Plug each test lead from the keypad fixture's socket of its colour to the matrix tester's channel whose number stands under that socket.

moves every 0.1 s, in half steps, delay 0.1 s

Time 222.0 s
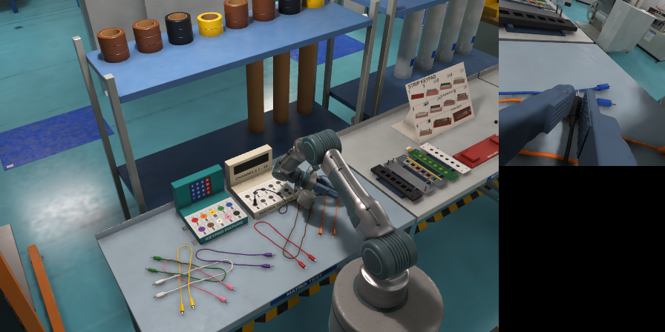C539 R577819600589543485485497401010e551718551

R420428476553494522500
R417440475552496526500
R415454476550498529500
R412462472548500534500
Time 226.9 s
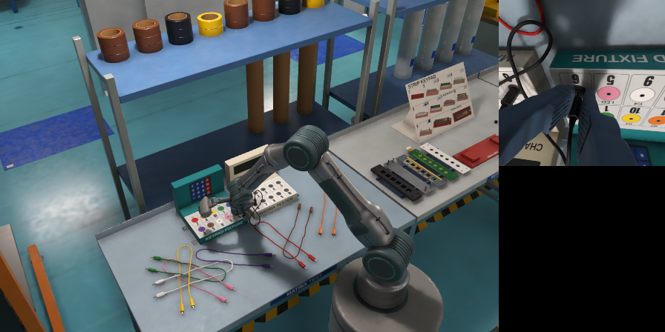C539 R472822578487587548403498477010e534695513

R504508499
R504514499
R504514499
R504508499498500501510
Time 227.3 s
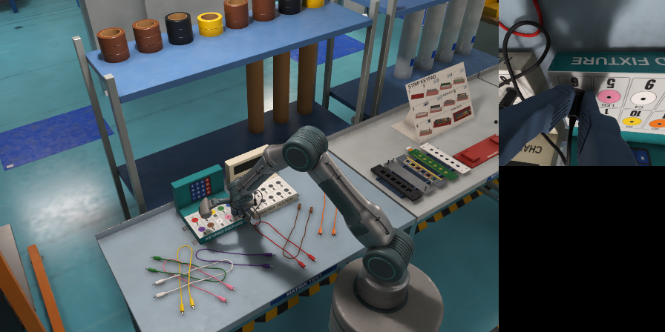C539 R472824578487587548403498477010e533696513

R504502499498500501505
R504498499
R504494499493500496500
R504492499486500496500
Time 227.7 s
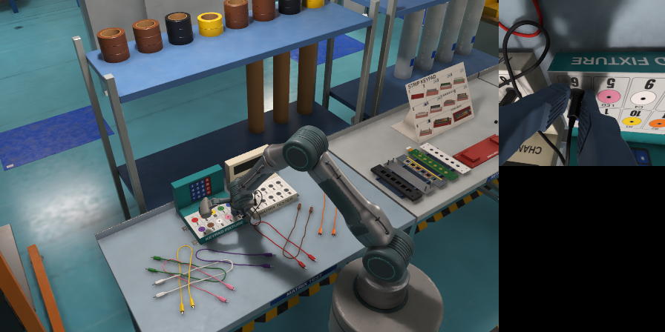C539 R472823578487588546403498477015e534696514

R502492499482502495500
R502494499479502494500
R502492499473500494500
R504490499466500492500
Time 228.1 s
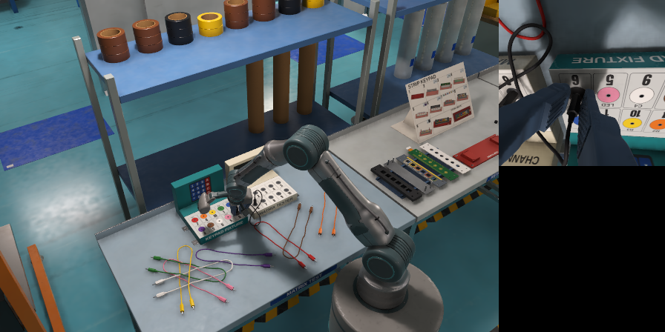C539 R472823578492594532402499478015e535697517

R505492496462500491500
R505496494464500490500
R505496494477500494500
R503496497491500499500
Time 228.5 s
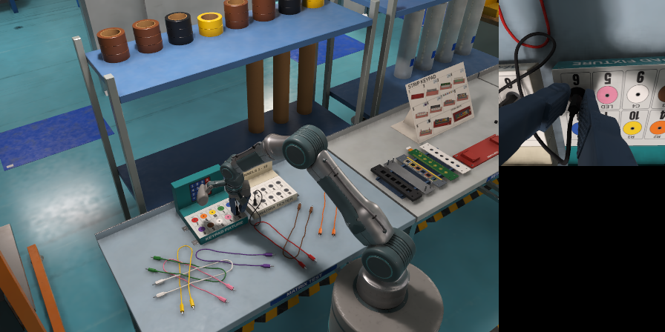C539 R473822577498600509402500478015e534702523

R503496497
R504498499500500500484
R502498499
hold
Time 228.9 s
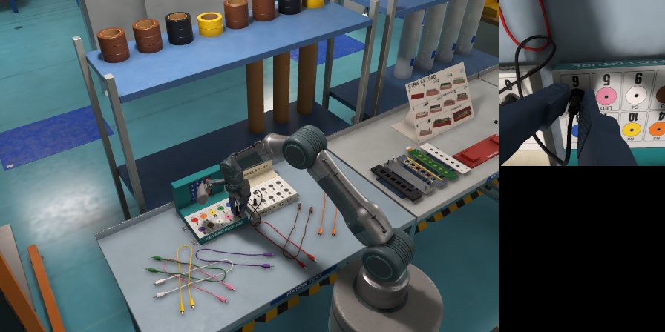C539 R473822577498600508402500478013e534702523

hold
R504500501
R504510501
R504524501
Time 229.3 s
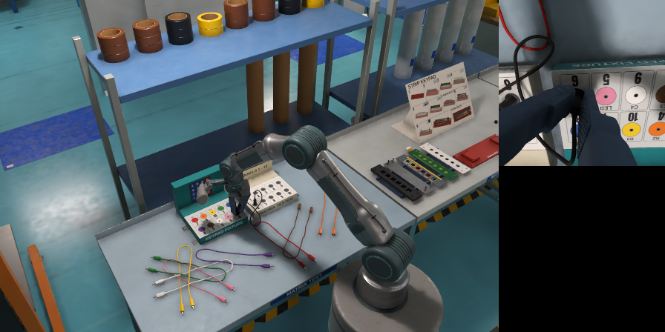C539 R472822577498600509402500478010e534702523

R504536501
R504540499
R504538499
R504536499
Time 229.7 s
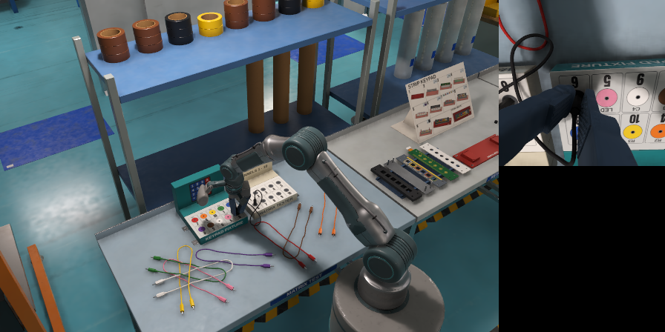C539 R472823577497599510402500478010e533703524

R504522499
R504508499
R504504499
hold
